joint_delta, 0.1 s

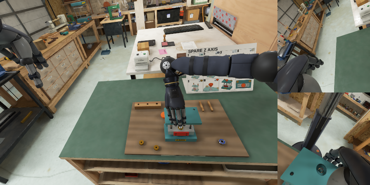R joints 61 30 -73 71 98 -104 -106, 471 -183 174, -8 -13 -99, -86 51 1, 84, tips 14 -3 124, 20 96 126, 4 96 125, -13 96 122, -27 92 108. L joints 85 45 -56 102 62 -97 46, 585 221 497, 0 0 -100, -100 0 0, 96, tips 15 12 123, 21 -106 124, 4 -106 125, -13 -107 122, -28 -104 102. Torso joints 906. Base. Camera 188 97 646, 72 -26 -64, -44 -89 -13

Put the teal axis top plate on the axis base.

R497499499498497503498485t501533499i500484501m501489500r500495500l500502499 L500501500502500500501500 B500500500
